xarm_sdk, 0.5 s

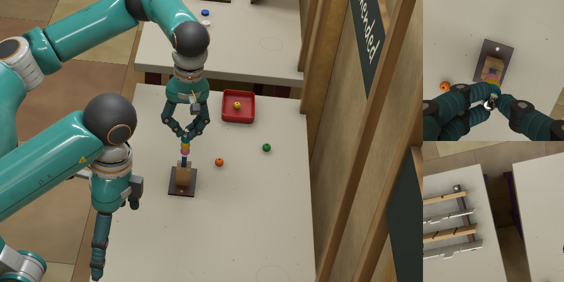R 498 -263 307, 0 0 -100, 0 100 0, 126, tips 0 -75 146, 12 74 147, -12 74 147. L 509 175 161, 1 0 -100, -92 -40 -1, 4, tips 0 11 145, 12 -10 146, -12 -10 146. Base. Camera 741 -940 1150, -11 74 -66, 97 22 8
right.set_servo_cartesian([497.7, -262.6, 307.0, 179.9, 0.2, 180.0])
right.set_gripper_position(850)
right.move_thumb(0.0, -74.9, 145.6)
right.move_index(11.5, 73.6, 146.7)
right.move_middle(-11.5, 73.6, 146.7)
left.set_servo_cartesian([509.5, 175.0, 161.3, -179.5, -0.2, -66.4])
left.set_gripper_position(28)
left.move_thumb(0.0, 11.2, 145.1)
left.move_index(11.5, -9.9, 146.4)
left.move_middle(-11.5, -10.2, 146.3)
base.move(0.0, 0.0, 0.0)

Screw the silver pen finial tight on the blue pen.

right.set_servo_cartesian([497.6, -262.6, 307.0, 179.9, 0.2, 180.0])
left.set_servo_cartesian([509.4, 175.0, 162.4, -179.5, -0.2, -66.9])
left.set_gripper_position(79)
left.move_thumb(0.0, 15.7, 145.3)
left.move_index(11.5, -14.4, 146.6)
left.move_middle(-11.5, -14.6, 146.4)
